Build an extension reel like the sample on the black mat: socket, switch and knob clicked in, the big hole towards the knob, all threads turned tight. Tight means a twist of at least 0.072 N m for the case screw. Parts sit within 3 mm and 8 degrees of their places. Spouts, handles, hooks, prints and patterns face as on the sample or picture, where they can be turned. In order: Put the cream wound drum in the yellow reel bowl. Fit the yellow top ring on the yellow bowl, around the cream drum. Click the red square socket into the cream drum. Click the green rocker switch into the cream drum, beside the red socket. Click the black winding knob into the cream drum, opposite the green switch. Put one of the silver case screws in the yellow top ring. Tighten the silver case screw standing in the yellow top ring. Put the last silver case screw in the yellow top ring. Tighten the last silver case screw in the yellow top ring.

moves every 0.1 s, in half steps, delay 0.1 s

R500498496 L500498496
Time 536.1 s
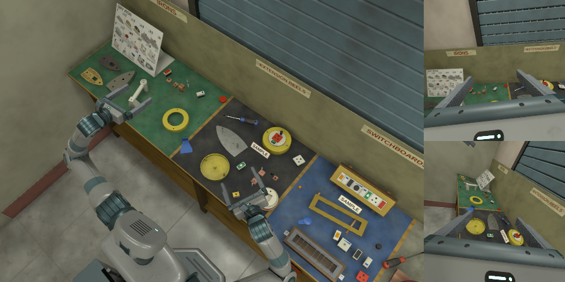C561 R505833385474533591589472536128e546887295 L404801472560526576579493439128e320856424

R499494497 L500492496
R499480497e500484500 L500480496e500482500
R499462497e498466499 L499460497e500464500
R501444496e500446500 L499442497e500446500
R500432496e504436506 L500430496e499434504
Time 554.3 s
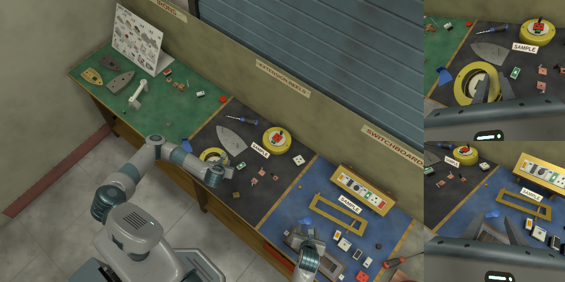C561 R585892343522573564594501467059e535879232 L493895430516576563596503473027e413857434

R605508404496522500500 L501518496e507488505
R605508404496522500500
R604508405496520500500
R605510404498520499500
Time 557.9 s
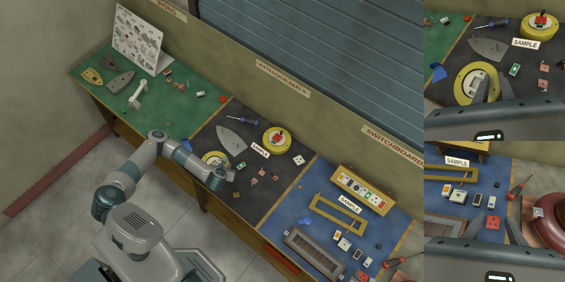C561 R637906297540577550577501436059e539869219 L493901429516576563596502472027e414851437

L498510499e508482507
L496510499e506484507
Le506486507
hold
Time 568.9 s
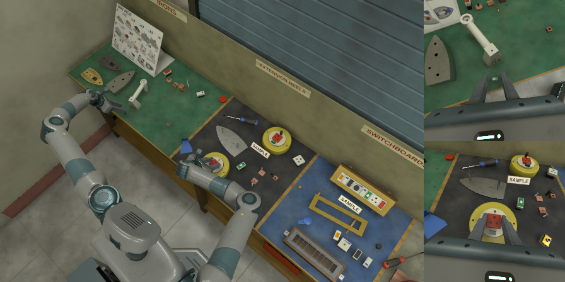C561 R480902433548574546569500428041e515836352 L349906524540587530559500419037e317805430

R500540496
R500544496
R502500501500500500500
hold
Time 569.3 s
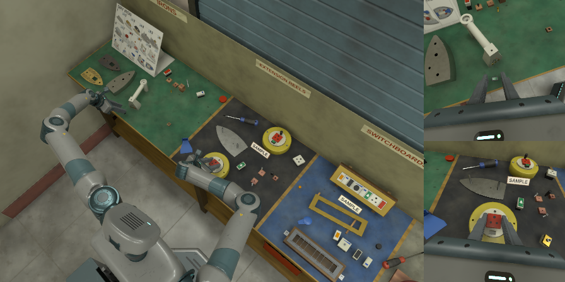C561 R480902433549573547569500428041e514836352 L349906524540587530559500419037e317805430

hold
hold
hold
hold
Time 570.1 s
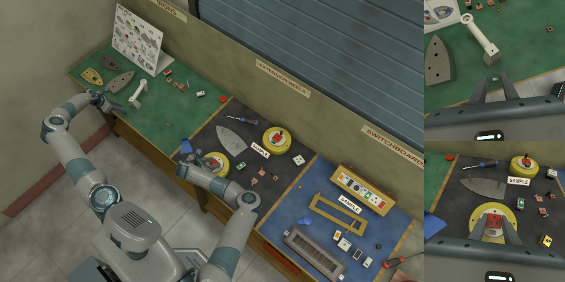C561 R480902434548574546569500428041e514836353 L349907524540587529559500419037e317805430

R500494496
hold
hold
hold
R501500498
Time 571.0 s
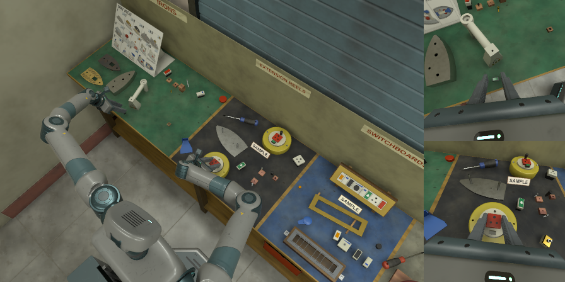C561 R480902434549574547569500428049e514836353 L349906524540587529559500419037e316805430

hold
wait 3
R500494496 L501502496
R500488496 L503508497
R501474496 L503518497
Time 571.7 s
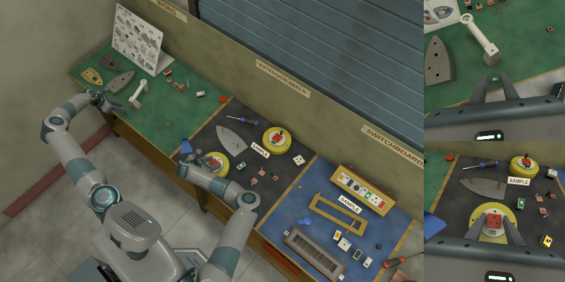C561 R480902434549574546569500428051e514836353 L349907524540587529559500419037e317805430

R501464498 L503524497
R501456498 L501522496
R501454498 L501516496
R501460496
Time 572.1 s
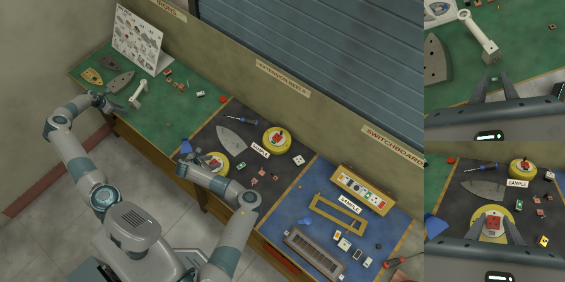C561 R480897434548574547569500428051e516832353 L350911524540587529559500419037e319806432

R500472496
R499484497
hold
hold
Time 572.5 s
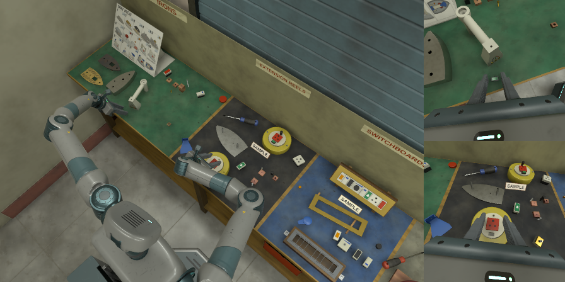C561 R480892434548574546569500428051e516831353 L350912524540587530559500420037e320807432

L501496496500498500463
hold
hold
L500496496
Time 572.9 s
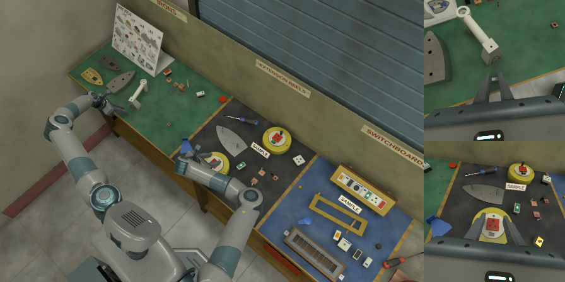C561 R480892434549574546569500428051e516831354 L350912524540587530560500420021e319807432

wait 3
R510496495 L501490496
R524494492 L501482496
R550490487 L501468496
R571488483502498501481 L500454496
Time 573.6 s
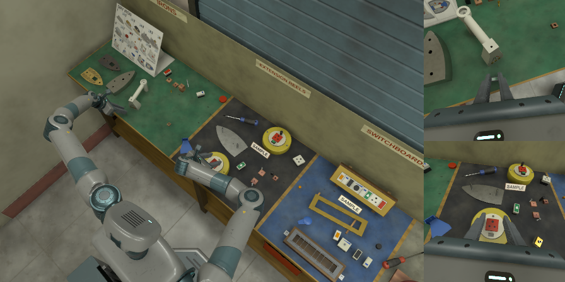C561 R483892433549574546569500428051e519830352 L350910524540587530560500420021e318806431

R596488480 L500440496
R615488476503496499500 L501430496
R626490474501496498500 L501426496
R631492474501496498500e588476436 L502426494
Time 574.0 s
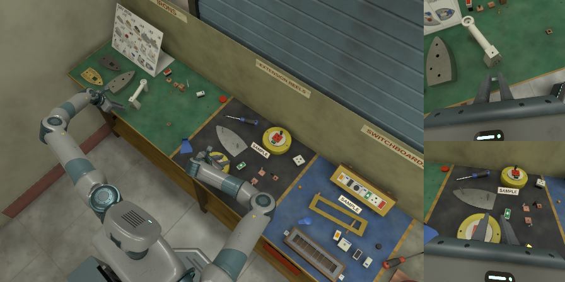C561 R498890431548574548570501429032e533828344 L350902524540587530560500420021e314804427

R631498474501496498500e583478432 L504428491
R631502474e577482429 L512432485
R631508474503496499500e572488427 L528440472
R631512474 L551450458
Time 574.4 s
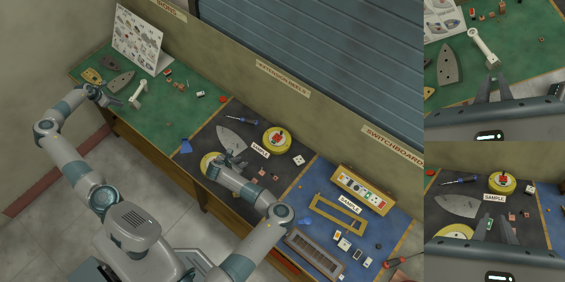C561 R522891427548573549572500430032e547824332 L352889522540587530560500420021e309803423

R629518473 L574460439500498500500
R624522474501498498500 L592470425
R609530479501496498500 L603476414501498498500e480496475
R591534482 L608480411501498498500e484500481
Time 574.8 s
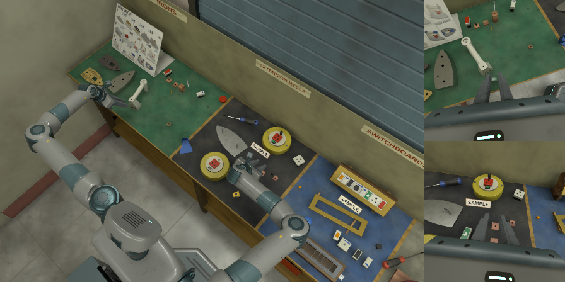C561 R543894423547572551573500432032e556824320 L365884512539587531561501421021e304801417

R563538486 L611482410
R539536489 L610484412499496497500
R517530494 L611486410
R508520497 L609488410498496499500
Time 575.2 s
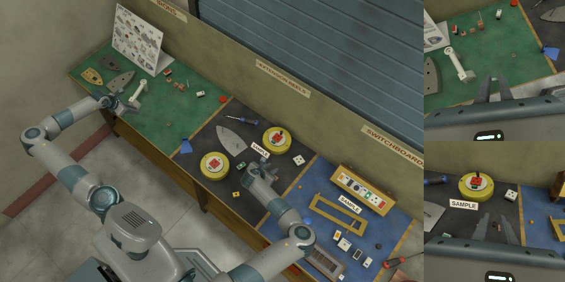C561 R552901422547572551574500432032e558827315 L384882498539587532563500422021e302801415

L609490410
R501504498 L609492410500498500500
R499500497 L611492410500498500500
L611494410498496499500
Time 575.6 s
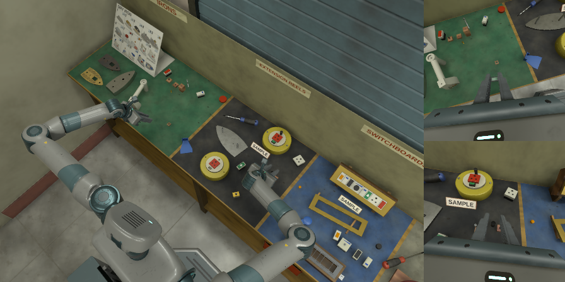C561 R552902422547572551574500432032e558828315 L402881484538587532564501423021e306800419

L610496412
L608498411
L609500410501498498500
L609500410501496498500
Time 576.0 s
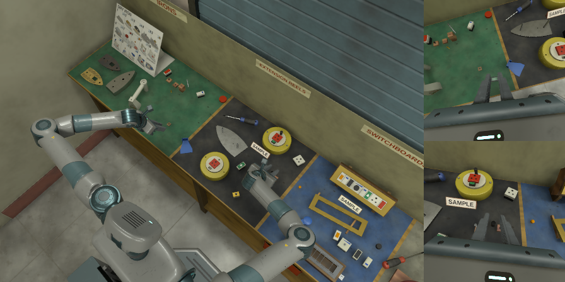C561 R552902422547572551574500432032e558828315 L418881471538587532565500424021e315802428

L609504410e598512573
L609504410e611508574
L610506412500498500500
L608506411
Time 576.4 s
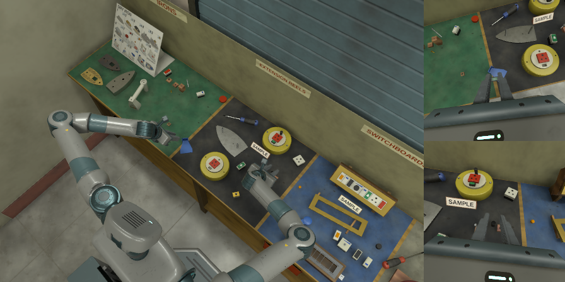C561 R552902422547572551574500432032e558828315 L439882455537587533566500425021e331804440

L608510411500496500500
L609512410500496500500e660524559
L609514410500496500500e665528550
L607514413e666530537
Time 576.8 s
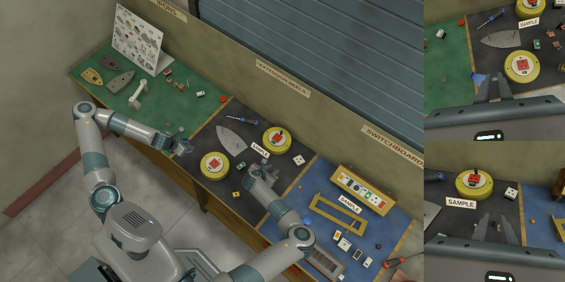C561 R552902422547572551574500432032e558828315 L457884441536587534568500427021e356807450

L596520420500498500500e651532525
L581528431e630536513
L558538450e595538503
L537546467500498500500e562534501
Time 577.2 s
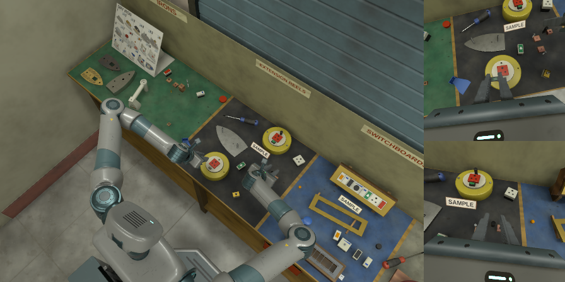C561 R552902422547572551574500432032e558828315 L471888431536587534569500427021e379813454

L518548481
L506546490
L501536496
L499526497
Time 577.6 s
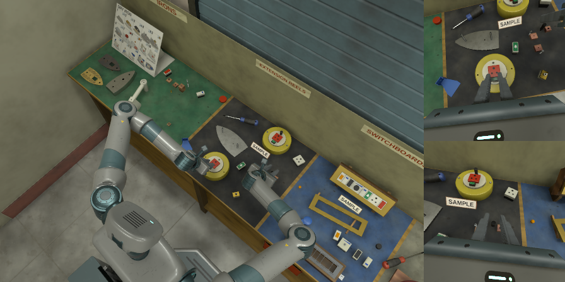C561 R552902422547572551574500432032e558828315 L474896428535587535569500428021e384818453

hold
hold
hold
hold
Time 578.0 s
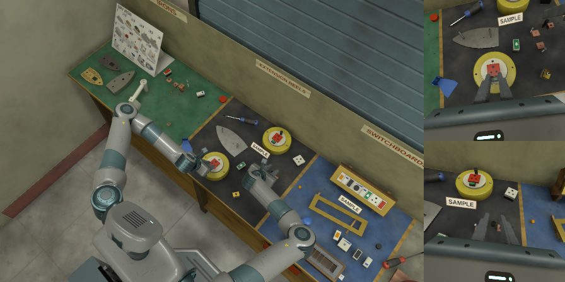C561 R552902422547572551574500432032e558828315 L474898428536587534569500428021e383819453

hold
hold
L498500499
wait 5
L500502496
L500506496
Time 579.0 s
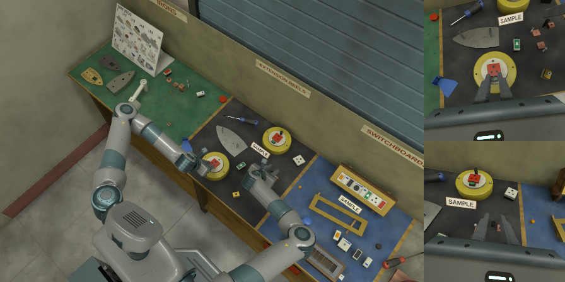C561 R552902422547572551574500432032e558828315 L474899428536587534569500428021e383820453

L500510496
L500512496
L499512497
L501512498501500498500
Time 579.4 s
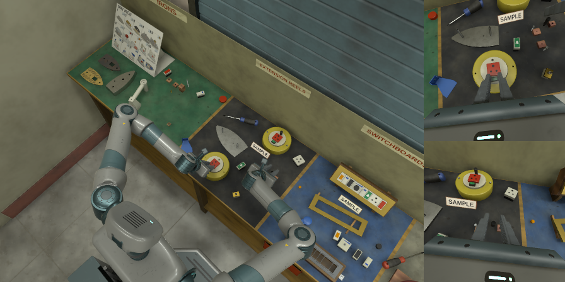C561 R552902422547572551574500432032e558828315 L474901428535587534569500428021e383821453

L501512498
L499512497
L499512497
L499514497
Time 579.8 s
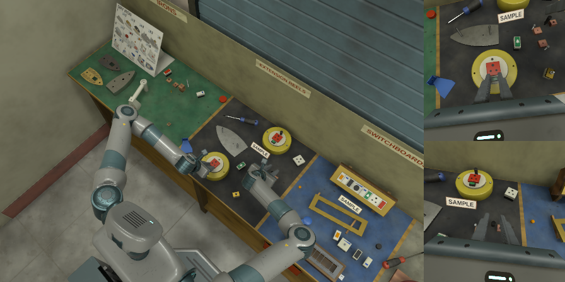C561 R552902422547572551574500432032e558828315 L474903428537586535569500428021e383822452

L499518497
L501522498
L499528497
L498532499e505510498
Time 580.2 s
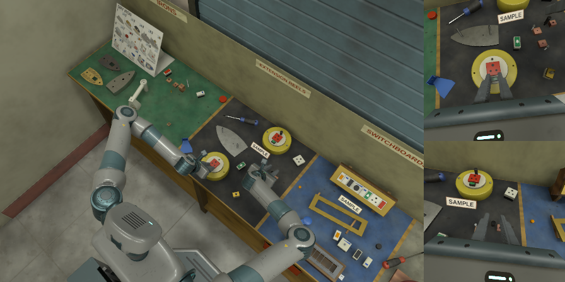C561 R552902422547572551574500432032e558828316 L474903428537586536569500428021e383823452

L500500500499500502500e499498502
L500500500497500503500
hold
L501500498
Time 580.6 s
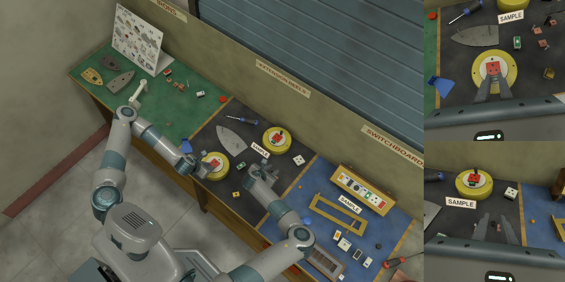C561 R552903422547572551574500432032e558828316 L474903428536586535569500428021e383823452

hold
hold
L499498497497502501500
L499494497
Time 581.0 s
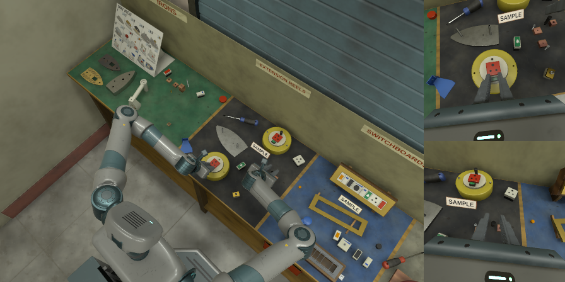C561 R552902422547572551574500432032e558828315 L474903428536586535569500428021e383823452

hold
hold
hold
L501498496
L501500496
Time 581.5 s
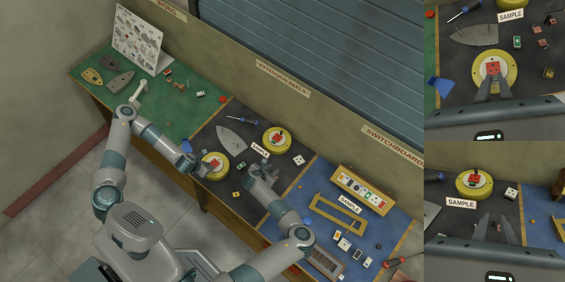C561 R552902422547572551574500432032e558828315 L474902428536587534569499427021e382822452

hold
L499500497500500500510
L499500497
hold
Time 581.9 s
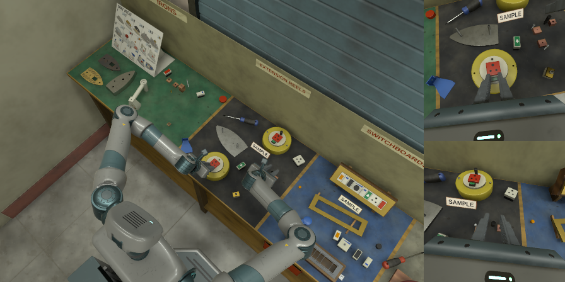C561 R552902422547572551574500432032e558828315 L474903428536587534569500427031e382823452

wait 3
R499504497 L501494498
R500512496 L501488498
R500522496 L501476498
R500530496 L499464497
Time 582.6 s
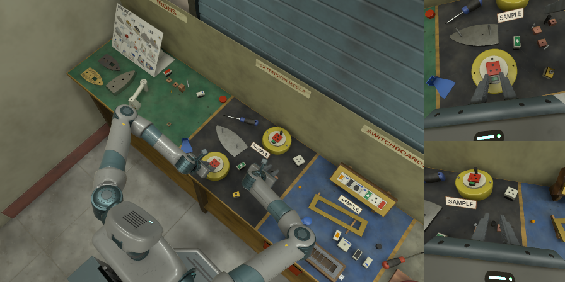C561 R552904422547572551574500432032e558829315 L474902428536587534569499427031e382822452

R500530496 L500456496
R500526496 L499454497
L501462498
L501472498
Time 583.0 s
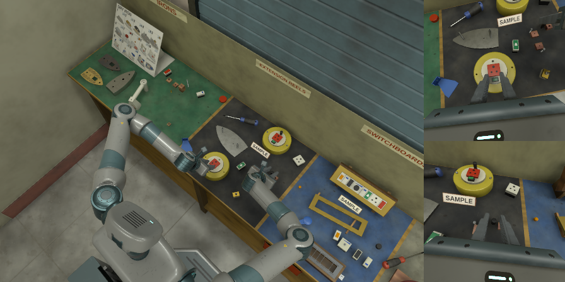C561 R552909422547572551574500432032e557832315 L474895428536587534569499427031e382818453

hold
hold
hold
R499498497500500500468
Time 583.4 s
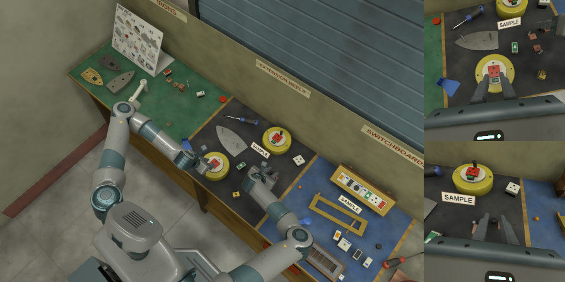C561 R552909422547572551574500432032e556833315 L474893428536587534569499427031e382818453

hold
hold
hold
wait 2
R501492498 L500494506503500499500e499490502
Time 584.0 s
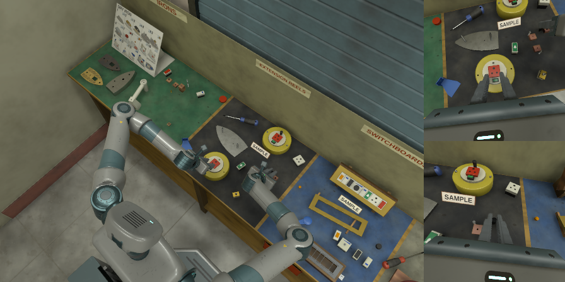C561 R552909422547572551574500432013e556833315 L474893428536587534569499427031e382818453

R501484498 L499490519
R501470498 L496482543504502495500
R499456497 L493476566505502493493
R499442497e509466504 L492468591507504492500
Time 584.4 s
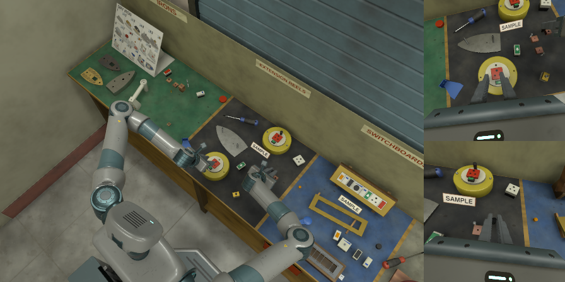C561 R552905422547572551574500432013e557831315 L473891434538586535568500427029e377815453

R499432497e512458503 L491464610508504490500
R494430500e511454504 L490466623510506491500
R487430501500498500500 L489470627511506489500
R462438509500492500500 L488472629511506489500
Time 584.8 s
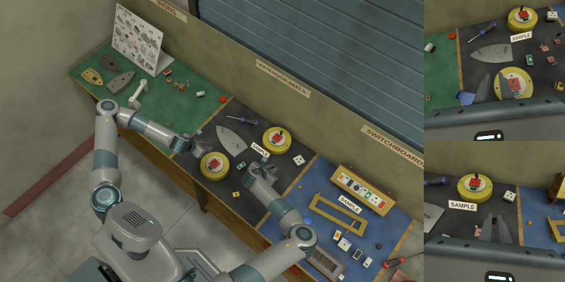C561 R551895422547572551574500433013e559823315 L472886454543582538566500425024e364810452

R438448516500486500500 L488476629509506488500e442480488
R406460525500478500500 L487482630509506488500
R382470531500474500500 L488486629509506488500
R368480536500470500500e467494551 L489492627511506489500
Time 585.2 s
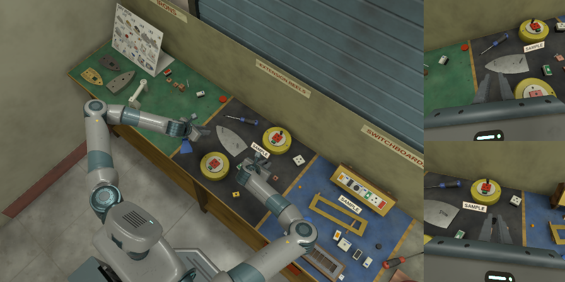C561 R538887426541572556580500440013e557820320 L470883475550577540563499423024e354807450

R361486537500468500500e464494554 L489496620511504489500
R360492539500468500500e458498559 L491504604508504490500
R358498539499468502500e453504559 L491508582507504492500
R358504539500468500500e449508559 L496508554
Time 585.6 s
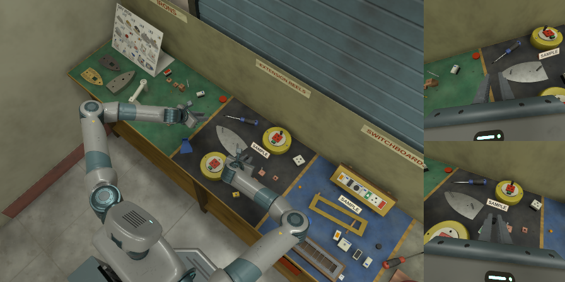C561 R512886433529572562591500458013e551819329 L468884495555572542561500421024e352808449

R359510535502468501500e445512558 L497506529
R369518532502470501500
R386526528502474501500 L500500500
R413534519499480502500
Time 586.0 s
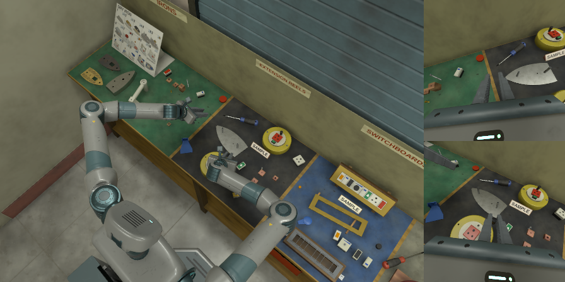C561 R491889439519572567596500473013e542822338 L467885498556571542560500420024e352808449

R441538513500486500500
R467532506
R487526501
hold
